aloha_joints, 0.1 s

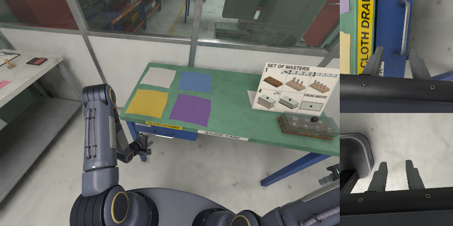R joints 16 20 -46 97 5 52 -60, 292 -556 1002, 0 0 -100, -1 -100 0, 31. L joints 14 65 -18 123 -38 -66 -89, 462 201 812, 76 -34 -55, -58 1 -81, 44. Torso joints 576. Base. Head 10 50. Camera 48 13 1586, 63 11 -77, 17 -98 0
[0.237, 1.135, -0.311, 2.148, -0.666, -1.147, -1.561, 0.40, 0.279, 0.341, -0.808, 1.685, 0.083, 0.914, -1.054, 0.28, 0.576, 0.000, 0.000, 0.000, 0.174, 0.873]

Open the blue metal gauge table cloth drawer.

[0.253, 1.302, -0.268, 2.015, -0.612, -1.252, -1.627, 0.40, 0.279, 0.341, -0.808, 1.685, 0.083, 0.914, -1.054, 0.28, 0.576, 0.000, 0.000, 0.000, 0.174, 0.873]
